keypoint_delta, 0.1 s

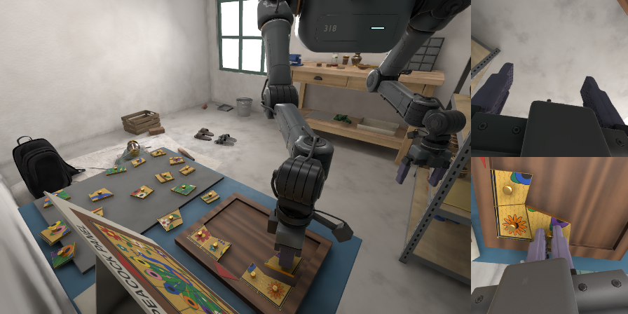R 112 434 315, 0 100 1, 35 -1 94, 11. L 616 444 619, 0 100 0, -99 0 14, 94. Base. Camera 496, 0 49 87, 100 0 0

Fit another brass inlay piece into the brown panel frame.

R503504495504500511496500491 L500500501499500500499501500 B500500500
